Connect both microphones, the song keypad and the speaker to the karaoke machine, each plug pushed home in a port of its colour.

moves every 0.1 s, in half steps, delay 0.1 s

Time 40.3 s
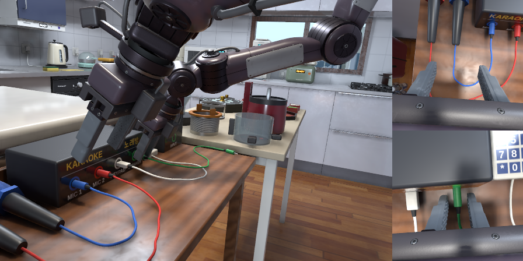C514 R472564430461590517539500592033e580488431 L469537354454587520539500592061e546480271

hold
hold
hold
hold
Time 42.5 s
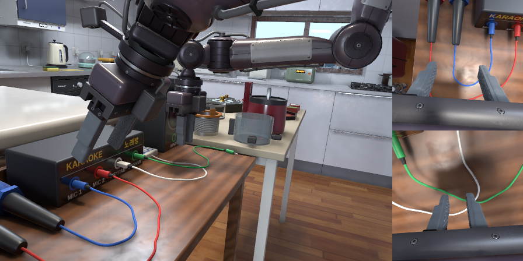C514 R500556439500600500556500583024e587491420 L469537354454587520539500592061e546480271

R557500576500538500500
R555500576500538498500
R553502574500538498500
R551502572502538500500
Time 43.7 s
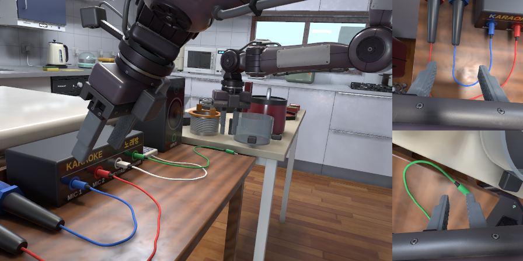C514 R530558478500600500600500503024e598493418 L469537354454587520539500592061e546480271

R500498498500592498500
R502498498500596498500
R502498500502596500500
R500500500502598500500
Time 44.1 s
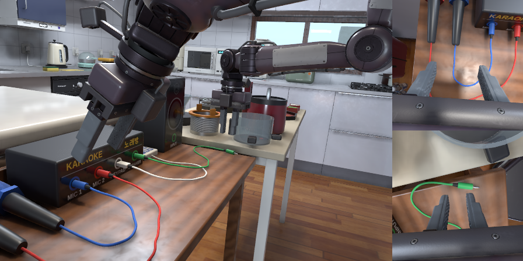C514 R530558478500600499580499440024e596493418 L469537354454587520539500592061e546480271

R502500500500598500500
R502498498500596500500
R502498498500596500500e484496503
R502498500500590500500
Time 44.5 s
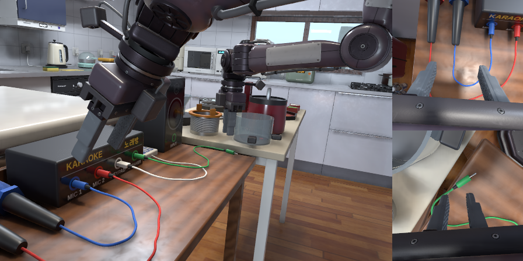C514 R530558478500600500518500402024e592492417 L469537354454587520539500592061e546480271

R502500500500580500500
R500500500500562500500
R502498500500544498500
R502498500500524500500
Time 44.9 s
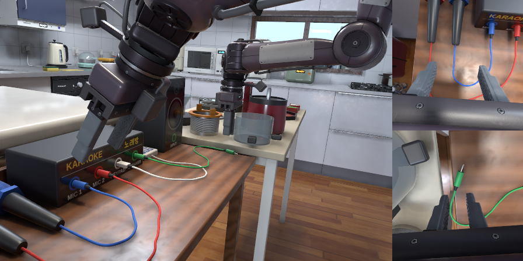C514 R530558478500600500459500409024e587491417 L469537354454587520539500592061e546480271

hold
hold
hold
R504508498495500490500
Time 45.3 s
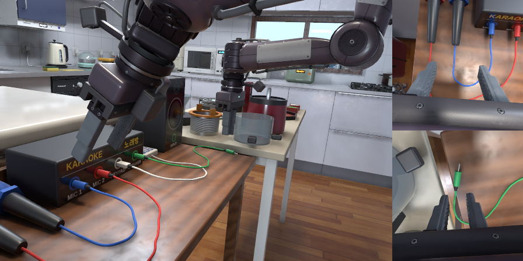C514 R530558478500600500449499414024e586491417 L469537354454587520539500592061e546480271

R506518494489500479500
R508526495486500473500
R510532495484500471500
R512532497482500471500
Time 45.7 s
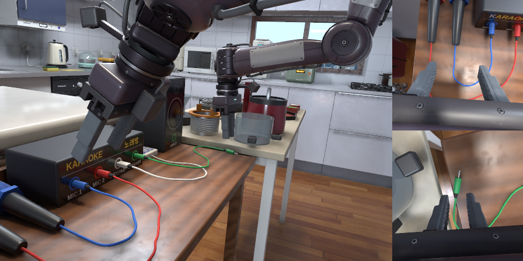C514 R531562477513599493449500414024e583490426 L469537354454587520539500592061e546480271

R510530495482500473500
R508526495486500477500
R508522497491500483500
R506516496495500492500
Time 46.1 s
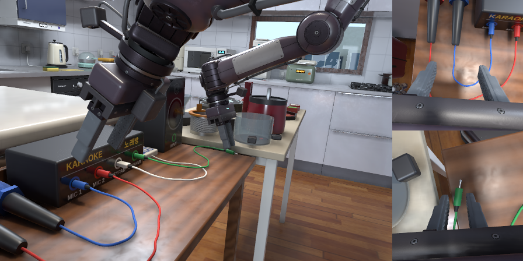C514 R533569477533592481449500414024e572484435 L469537354454587520539500592061e546480271

R502510496
R500504498
hold
hold
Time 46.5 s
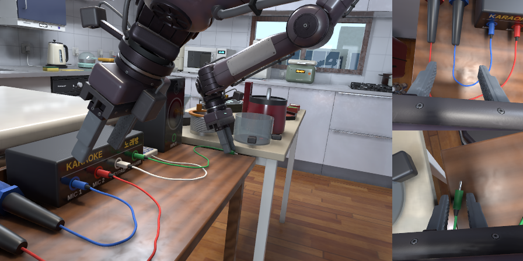C514 R533572476537590478449500414024e568481437 L469537354454587520539500592061e546480271

R502498500500500500476
hold
hold
R502498498
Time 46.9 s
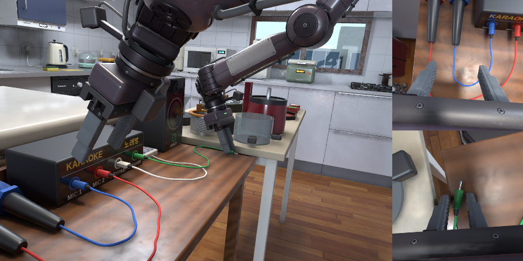C514 R533572476537590478449500414021e568481437 L469537354454587520539500592061e546480271

hold
hold
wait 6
R498490498509500515500
R492480497516500529500
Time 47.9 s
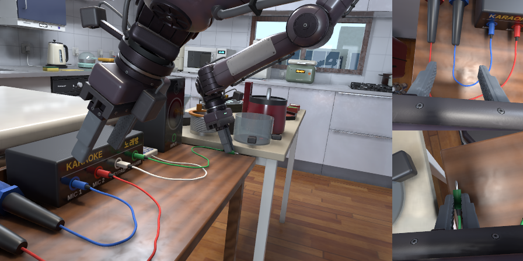C514 R533572476537590478449500414010e568481437 L469537354454587520539500592061e546480271

R491468491520500534500
R485460487520500534500
R481460481520498532500e549522431
R479462480518496529500
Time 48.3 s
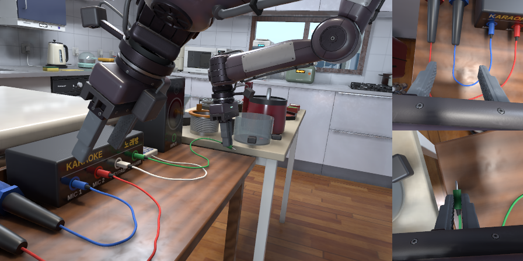C514 R530566475514599491449500414010e580489424 L469537354454587520539500592061e546480271

R485468485511484519500
R493476489504468506500
R498488494500446502500
R500498498498428500500
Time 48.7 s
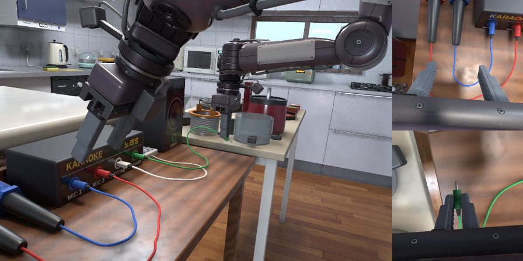C514 R527559471500600501461501408010e588491415 L469537354454587520539500592061e546480271

R502500500498412500500
R502498498498402500500
R502498500500398502500
R502498500500396502500
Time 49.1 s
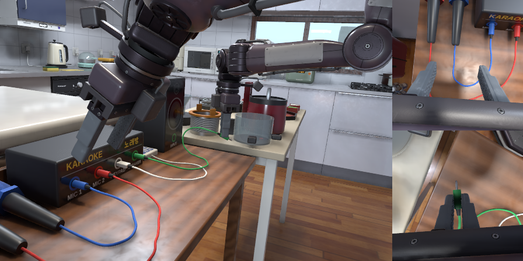C514 R526559471501600500524500403010e593492416 L469537354454587520539500592061e546480271

R502500500500396500500
R502500500500396500500
R502498500498396500500
R502498500498398500500
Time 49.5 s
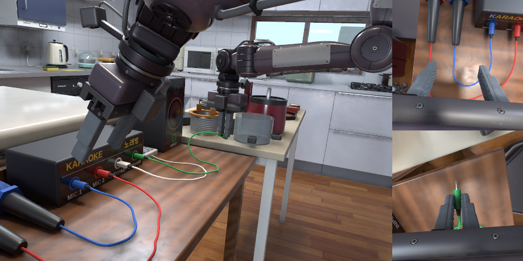C514 R527559471500600500586500449010e597493417 L469537354454587520539500592061e546480271

R502500500500398502500
R502500500500396502500
R502498498500396500500
R502498498500398500500
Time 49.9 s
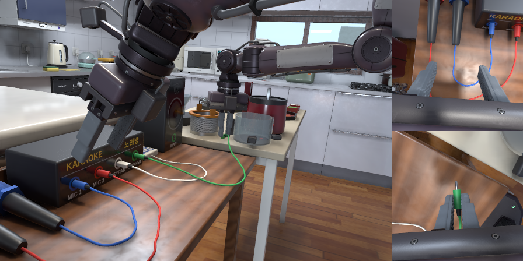C514 R526559471500600500597500525010e599493417 L469537354454587520539500592061e546480271

R502500498498408500500
R500500500498422500500
R492498501500440500500
R480498503502456502500
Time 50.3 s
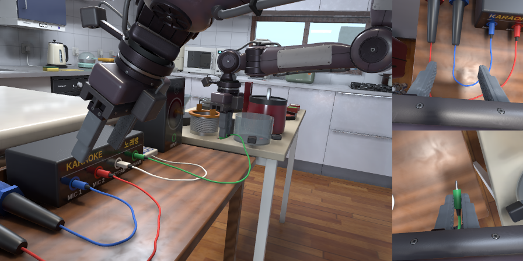C514 R527559471500600500558500582010e599492420 L469537354454587520539500592061e546480271

R455502507507476513500e492496529
R433508511510494525500e500496534
R421512512512500533500
R417514514514502533500
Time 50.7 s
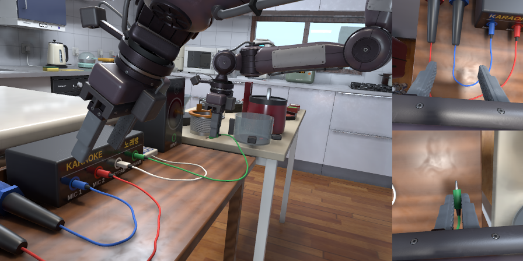C514 R517560473491600504539500592010e598492425 L469537354454587520539500592061e546480271

R427516511514502531500
R441516510512500529500
R459512507510500525500
R476504504507502519500
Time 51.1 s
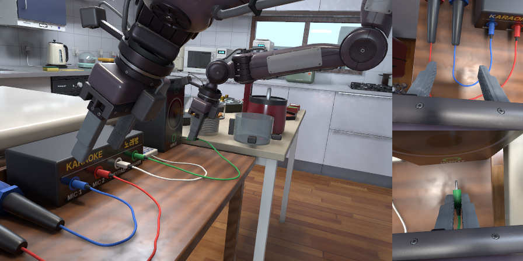C514 R501564475469594513539500592010e597491431 L469537354454587520539500592061e546480271

R490500501503502510500
hold
R502500500
hold
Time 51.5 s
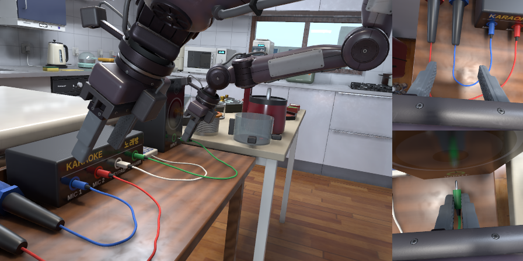C514 R498564476462591517540500592010e598491432 L469537354454587520539500592061e546480271

hold
hold
R496498502500498502500
R490496505
R485496507
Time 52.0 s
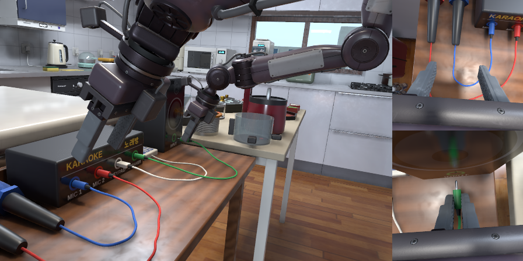C514 R497565476461591516539500592010e598491432 L469537354454587520539500592061e546480271

R485498507
R483498507
R479494509
R475492510
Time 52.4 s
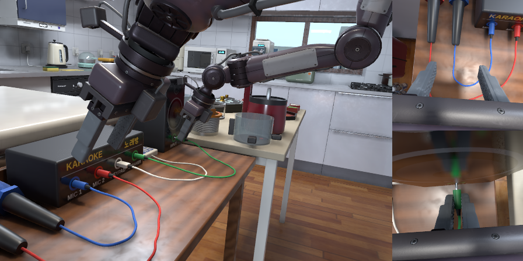C514 R494565478461591516539500592010e594490433 L469537354454587520539500592061e546480271

R473492512502500502500
R473492512
hold
hold
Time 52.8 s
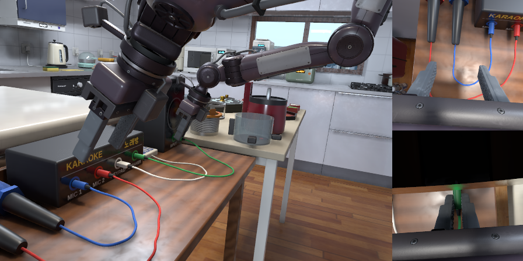C514 R492565479464592515539500592010e590489434 L469537354454587520539500592061e546480271

R496494504
R506496498
R508498499
R506498496
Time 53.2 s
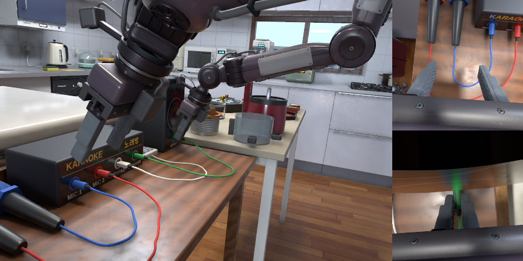C514 R492565479462591516539500592010e592490434 L468537354454587519539500592061e546480272

hold
hold
R504498496500500500522
hold
hold
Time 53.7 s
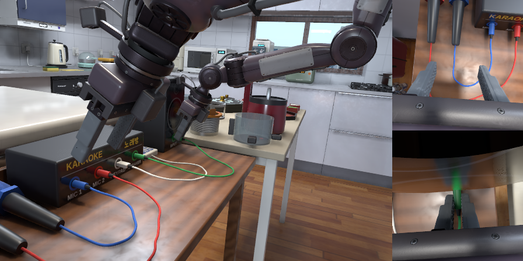C514 R492565479461590517539500592010e593490434 L469537354454587520539500592061e546480271

hold
hold
R502498500
hold
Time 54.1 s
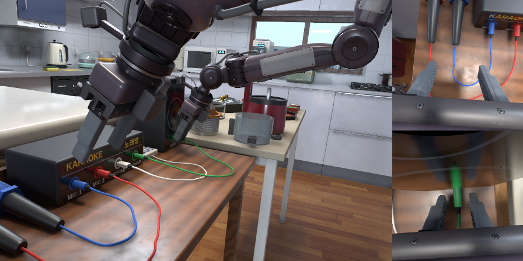C514 R493564478461591517539500592032e593490434 L469537354454587520539500592061e546480271

hold
hold
hold
R508484497
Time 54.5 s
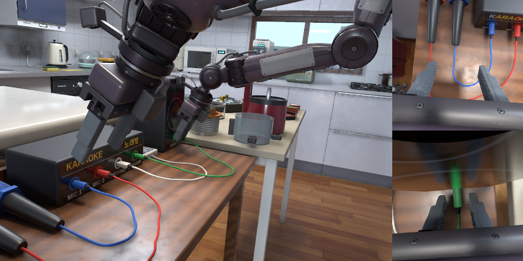C514 R493564478461591517539500592032e593490434 L469537354454587520539500592061e546480271

R519470493500500500528
R533452486
R546440479
R556434476
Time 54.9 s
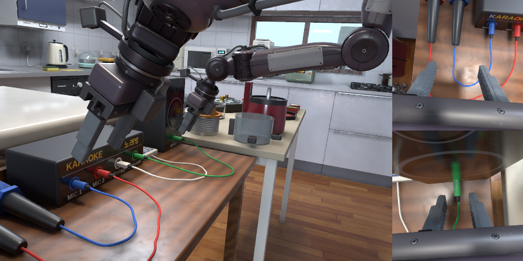C514 R497557476461591517539500592034e598491431 L469537354454587520539500592061e546480271

R562432474
R562436474
R558442476
R543456481
